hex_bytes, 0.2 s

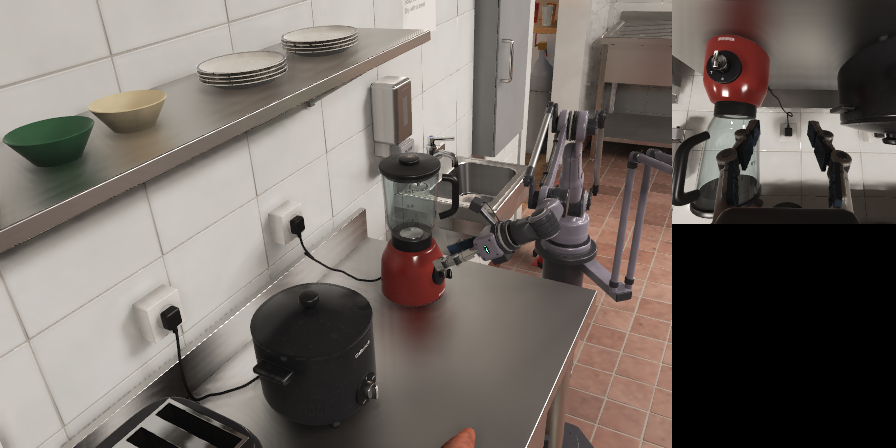R 188 702 1142, -71 53 47, -55 0 -83, 64. Camera 1820, -4 47 88, 100 9 0

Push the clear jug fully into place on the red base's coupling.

80A8157A8800800800666
